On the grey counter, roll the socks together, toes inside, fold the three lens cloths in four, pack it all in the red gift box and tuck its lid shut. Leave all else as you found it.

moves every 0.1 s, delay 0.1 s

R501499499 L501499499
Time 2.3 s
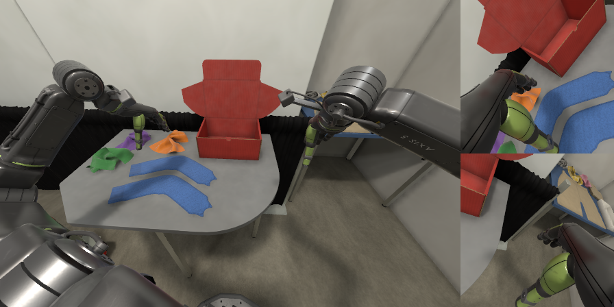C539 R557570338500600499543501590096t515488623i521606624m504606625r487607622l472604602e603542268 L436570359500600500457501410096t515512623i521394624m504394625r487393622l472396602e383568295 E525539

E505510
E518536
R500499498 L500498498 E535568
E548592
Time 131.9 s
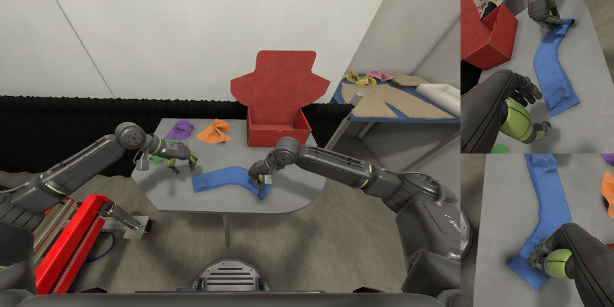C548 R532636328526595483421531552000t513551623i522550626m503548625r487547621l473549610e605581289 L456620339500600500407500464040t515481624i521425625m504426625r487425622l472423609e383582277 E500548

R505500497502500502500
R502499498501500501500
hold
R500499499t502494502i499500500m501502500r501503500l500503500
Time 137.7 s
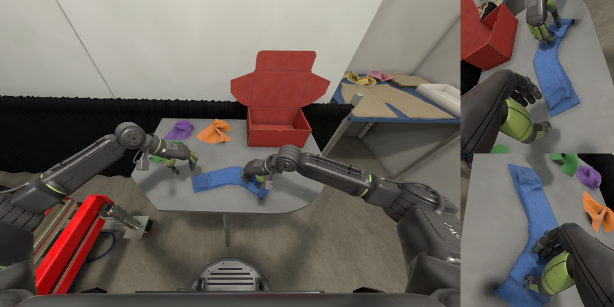C548 R523639333507600495417509555035t515523624i521573625m504572626r487571622l473573609e605586286 L456620339500600500407500464040t515481624i521425625m504426625r487425622l472423609e383582277 E500548

Rt501517495m500494498r500497500l500496500
R501499499t501511497i500493499m500495499r500496500l500496500
Rt500500501i500498500m500497500r500496500l500496500
Rt500500501i500497500m500497500r500496500l500496500
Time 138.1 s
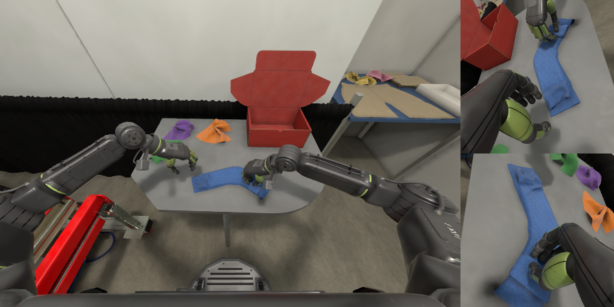C548 R523639333507600496417509555008t516541620i521563624m504566624r487566622l472568609e605586286 L456620339500600500407500464040t515481624i521425625m504426625r487425622l472423609e383582277 E500548

Rt500498501i500499500r500497500l500497500
Rt500504499i500496499m500496500r500497500l500497500
Rt500503500i500498500l500497500
R501499498t501510496i500494498m500496499r500498500
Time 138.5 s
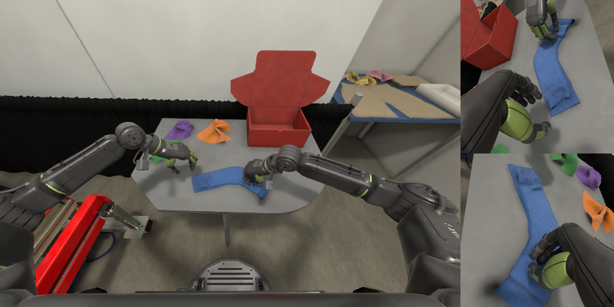C548 R523639333507600496417509555006t516541621i521560624m504563624r487562622l472564609e605586285 L456620339500600500407500464040t515481624i521425625m504426625r487425622l472423609e383582277 E500548

Rt501513495i499492498m500495499r500498500l500498500
Rt502517491i499489496m500494498r500497500l500498500
Rt502513494l500498500
Rt503518490i500485494m500494498r500497500l500497500
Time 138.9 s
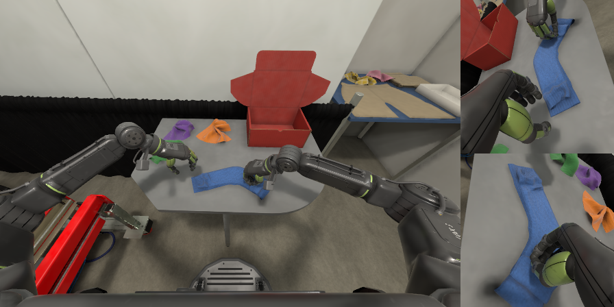C548 R524639333507600496417509555000t516550618i520557623m504556622r487559622l472561609e606586285 L456620339500600500407500464040t515481624i521425625m504426625r487425622l472423609e383582277 E500548

hold
Rt504519489i499482493m501494498r500498500l500498500
Rt504519488m501494498r500498500l500498500
R501499499t504519488i498481492r500498500l500498500
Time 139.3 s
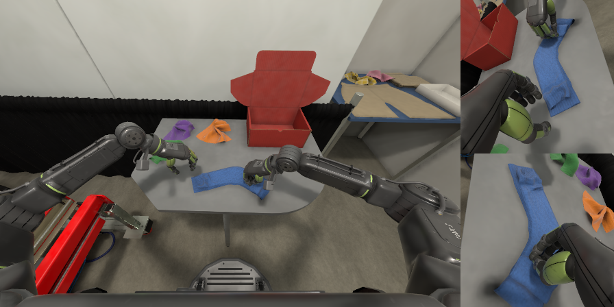C548 R524639333507600496417509555000t516553617i522557624m504554622r487556622l472558609e606586285 L456620339500600500407500464040t515481624i521425625m504426625r487425622l472423609e383582277 E500548

Rt504520488m500493498r500497500l500497500
Ri497481492
Rt503512493i495492497m500494498r500498500l500498500
Rm500495498r500498500l501498500
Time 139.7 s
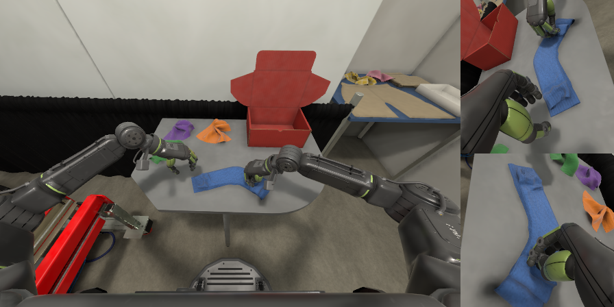C548 R524639333507600496417509555000t516565611i523544619m504550622r487553622l472555610e606586285 L456620339500600500407500464040t515481624i521425625m504426625r487425622l472423609e383582277 E500548

Ri497493497r500498500l501498500
Rt504509495i497490495m501494498r500498500l500498500
Rr500498500
Rt504509494l500499500
Rl500499500
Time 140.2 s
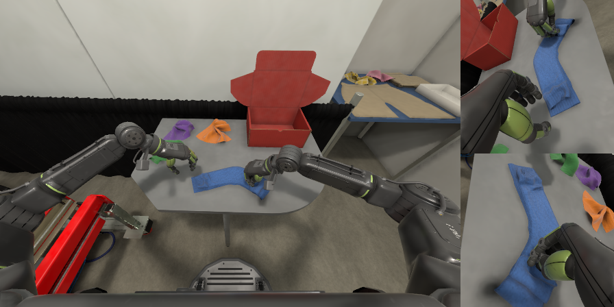C548 R524639333507600496417509555000t515565612i522545621m504550622r487551622l472553610e606586285 L456620339500600500407500464040t515481624i521425625m504426625r487425622l472423609e383582277 E500548

Rt504509494i497490495
R501499500499500499500t504506496i497491496m500495498
R501501501498500497500t502493504i498499500m500499500r500503500l500503500
R502501500497500496500t500477510i498508503m500506502r500507500l500505500e496495507
R504501499498500497500t499472512i498513504m500508503r500508500l499507500
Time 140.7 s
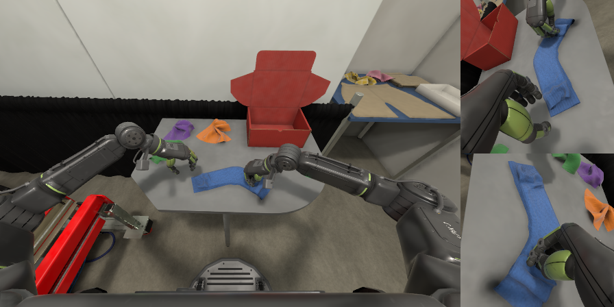C548 R524639334510599493417512555000t515564613i523546622m504549623r487551622l472553610e605585286 L456620339500600500407500464040t515481624i521425625m504426625r487425622l472423609e383582277 E500548

R505499498499500498500l500506500
R506499496499500498500r500502500
R507499494t501474511
R507499494499500499500
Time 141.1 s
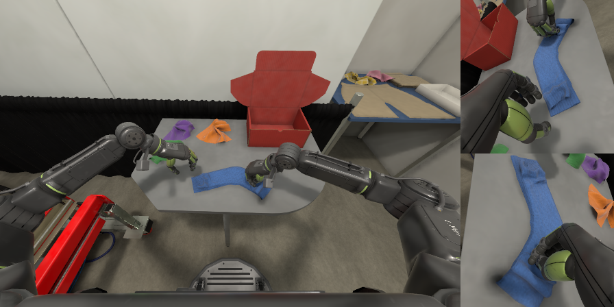C548 R527640332514599491418516554000t514562614i522549622m504551623r487558622l472560610e606584286 L456620339500600500407500464040t515481624i521425625m504426625r487425622l472423609e383582277 E500548

R507499494
R507499495
R507499495
R506498495
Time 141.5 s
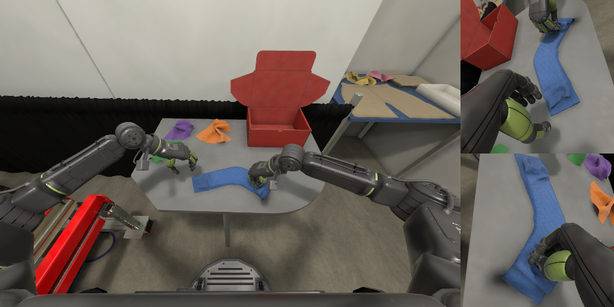C548 R530639330514599491418517554000t514562614i522549622m504551623r487558622l472560610e608583284 L456620339500600500407500464040t515481624i521425625m504426625r487425622l472423609e383582277 E500548

R506498495
R506498495
R507497495
R507498495
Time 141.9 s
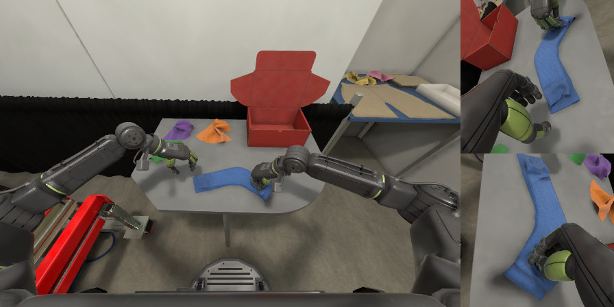C548 R532639328514599491418517554000t514562614i522549622m504551623r487558622l472560610e610582283 L456620339500600500407500464040t515481624i521425625m504426625r487425622l472423609e383582277 E500548

R506499496
R507499495
R507499495
R506499495
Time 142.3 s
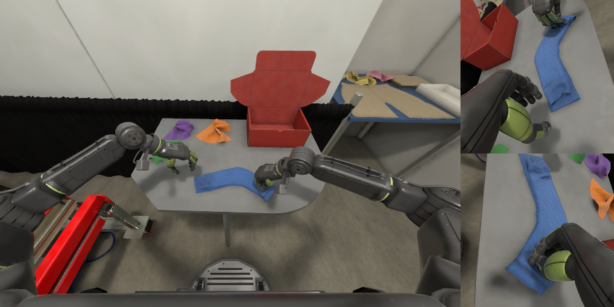C548 R535639327514599491418517554000t514562614i522549622m504551623r487558622l472560610e612581281 L456620339500600500407500464040t515481624i521425625m504426625r487425622l472423609e383582277 E500548

R506499496
R505499497
R502499497
hold
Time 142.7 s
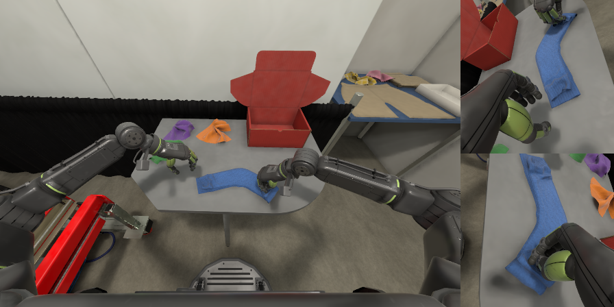C548 R537639326514599491418517554000t514562614i522549622m504551623r487558622l472560610e614581279 L456620339500600500407500464040t515481624i521425625m504426625r487425622l472423609e383582277 E500548

hold
hold
R502498499m500507502
R503497498501500501500t501473511i500510503r500501500l500501500
R504495497
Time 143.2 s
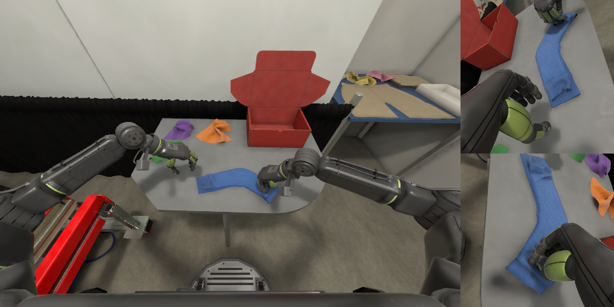C548 R537638325514599491418517554000t514562614i522549622m504551623r487558622l472560610e614580278 L456620339500600500407500464040t515481624i521425625m504426625r487425622l472423609e383582277 E500548

R504494496502499502500t501471511i500512503m500509502r500503500l500503500
R504492497502499503500
R503492497502500503500t501470511m500511503r500504500l500503500
R502491498502500503500t501469511i500514504m500511503l500503500
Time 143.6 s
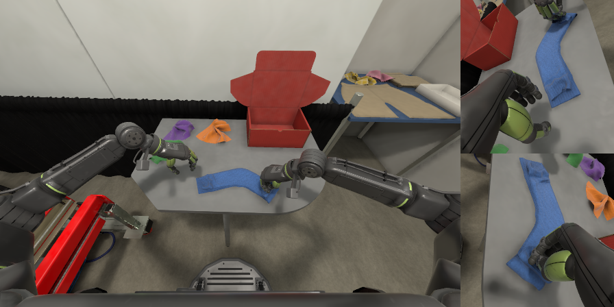C548 R539636324511599493417513554000t514562614i522549622m504552622r487560622l472563610e617579275 L456620339500600500407500464040t515481624i521425625m504426625r487425622l472423609e383582277 E500548

R502491498502500503500r500503500
R502491498503500504500t501467511i501516504m500512503r500503500l500503500
R502492498503500505500t501469511i500514503m500511503r500501500l501501500
R502492498502500504500t501466511i501519504m500513503r500504500l501504500
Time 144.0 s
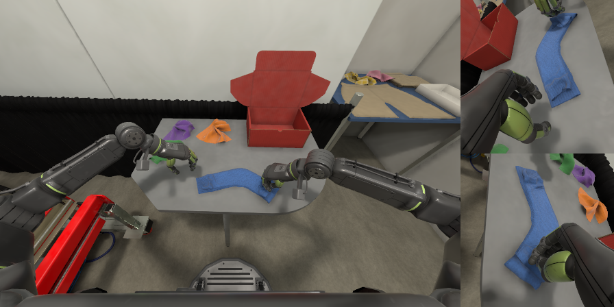C548 R539632324505600497416506554000t514560613i521548621m503554622r487564622l472566610e619577272 L456620339500600500407500464040t515481624i521425625m504426625r487425622l472423609e383582277 E500548

R501491498502500504500t500468512i501518504m500510503r500501500l500501500
R500492499503500504500t500460512i502524504m500512502r500508500l500508500
R499493500503500504500t500467511i503519504m500509502r500501500l500501500
R499494500502500504500t499459510i502525505m500516502r500509500l500509500
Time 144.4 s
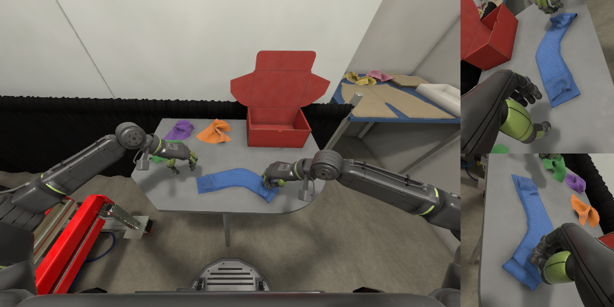C548 R539629324499600501416499554000t513554616i522554621m503560623r487569622l472571610e622576269 L456620339500600500407500464040t515481624i521425625m504426625r487425622l472423609e383582277 E500548

R499495500502500503500t500477503i500514502m501511501
R499497500t500490500
Rt501497500i498504500
Ri499501500
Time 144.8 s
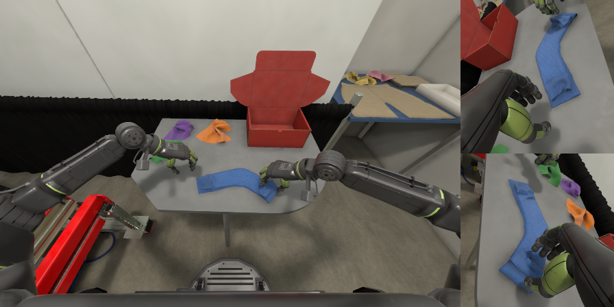C548 R539628324496600503416495554043t513518624i523576625m504575625r487576622l472578610e623575268 L456620339500600500407500464040t515481624i521425625m504426625r487425622l472423609e383582277 E500548

Rt501500500i499500500
R499499499
R495498498498500497500t501501500i499499500
R490497498496500494500
R485497499494500492500
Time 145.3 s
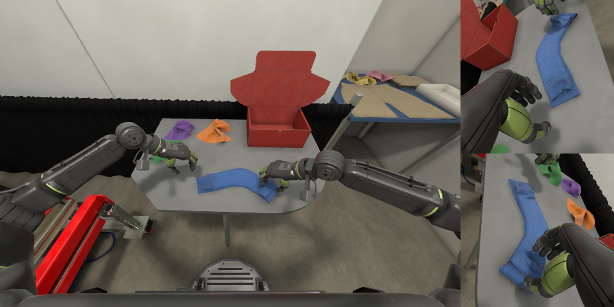C548 R538628324497600502416497555043t514518624i522576625m504575625r487576622l472578610e622576269 L456620339500600500407500464040t515481624i521425625m504426625r487425622l472423609e383582277 E500548

R483498499493501490500
R483498499493501488500
R485498499492500487500
R487499499492500488500
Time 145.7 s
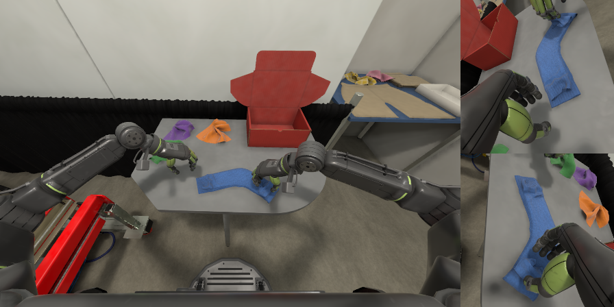C548 R532627324512599492417514555042t514518624i521576625m504575625r487576622l472578610e614578281 L456620339500600500407500464040t515481624i521425625m504426625r487425622l472423609e383582277 E500548

R489500500492500487500
R491502501491500486500
R491503502490500485500
R492505502491500486500
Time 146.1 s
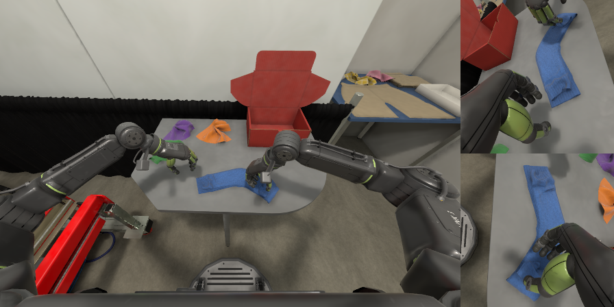C548 R527628324533592477424540550042t514518624i521575625m504575625r487576622l472578610e598578296 L456620339500600500407500464040t515481624i521425625m504426625r487425622l472423609e383582277 E500548

R493506502492500487500e470495521
R495508501493500489500
R497508501495500492500
R501509499498500495500
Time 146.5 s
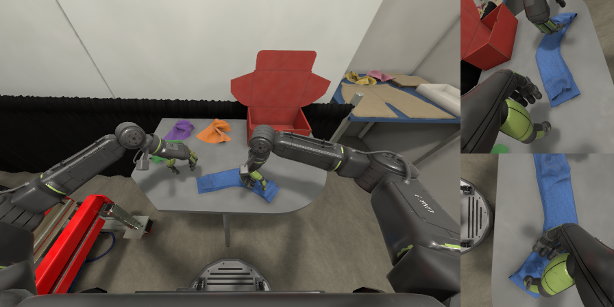C548 R526630324548581468432558545042t514518624i521575625m504575625r487576622l472578610e589576302 L456620339500600500407500464040t515481624i521425625m504426625r487425622l472423609e383582277 E500548

R504510497
R506509496500500500500
R506507496
hold
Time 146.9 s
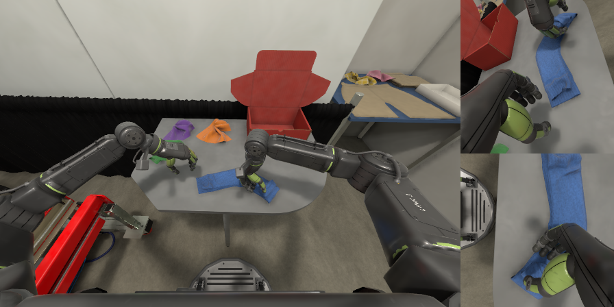C548 R526634324552578466435562543042t514518624i521575625m504575625r487576622l472578610e587578302 L456620339500600500407500464040t515481624i521425625m504426625r487425622l472423609e383582277 E500548

hold
hold
R502499498
R504499497
R506500496
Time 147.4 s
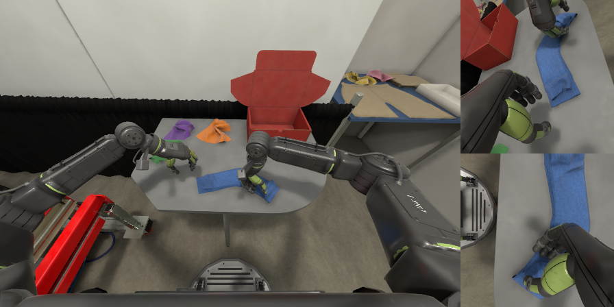C548 R528635323552578466435562543042t514518624i521575625m504575625r487576622l472578610e589578301 L456620339500600500407500464040t515481624i521425625m504426625r487425622l472423609e383582277 E500548

R507500495
R508499495501499501500
R508499495
R508499495500500500500
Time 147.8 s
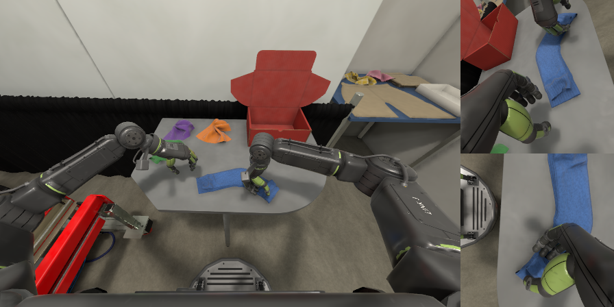C548 R530635321551579467434561543042t514518624i521575625m504575625r487576622l472578610e592578300 L456620339500600500407500464040t515481624i521425625m504426625r487425622l472423609e383582277 E500548

R507499495
R507498496
R507497496
R506497496
